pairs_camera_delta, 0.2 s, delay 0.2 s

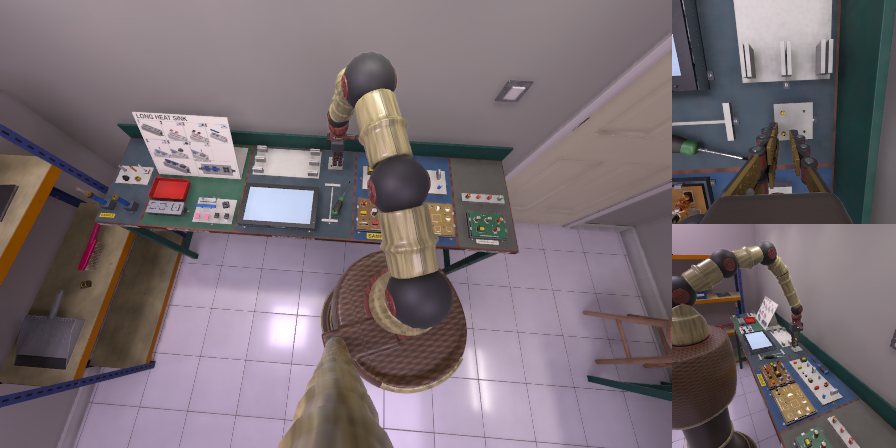R 8 -296 1188, -1 35 94, 8 -93 35, 17. Base. Camera 1054, 0 -36 -93

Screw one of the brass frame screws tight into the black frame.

position x=-2 y=-1 z=+0 | base forward=+0 left=+0 turn_left=+0.0
